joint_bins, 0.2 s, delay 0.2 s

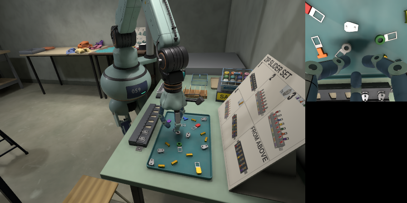R joints 9 39 98 1 36 72, 501 -86 57, 0 -1 -100, 13 -99 1, 22, tips 0 -19 147, 16 10 147, -17 10 146. Torso joints 288. Base. Camera 878 -403 433, -75 46 -48, 56 82 -8

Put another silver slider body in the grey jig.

124 131 123 127 129 214 39 128 128 128 128 128 128 128 128 128 128 128 128 128
